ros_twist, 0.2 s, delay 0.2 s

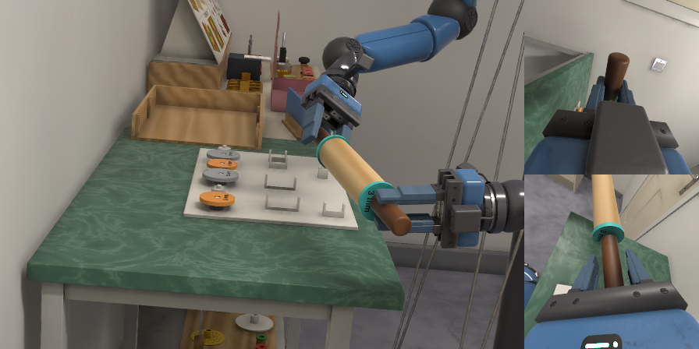R 455 -20 153, 55 63 -54, 80 -20 57, 50. L 537 254 140, 90 -43 -9, 11 4 99, 27. Base. Camera 1241 1092 476, -50 -82 -27, -86 50 9

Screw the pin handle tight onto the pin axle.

right_twist: {linear: {x: 0.000, y: 0.007, z: 0.002}, angular: {x: 0.54, y: -0.14, z: 0.41}}
right_gripper: {position: 0.041}
left_twist: {linear: {x: 0.000, y: 0.000, z: 0.000}, angular: {x: 0.00, y: 0.00, z: 0.00}}
left_gripper: {position: 0.000}
cmd_vel: {linear: {x: 0.000, y: 0.000}, angular: {z: 0.00}}
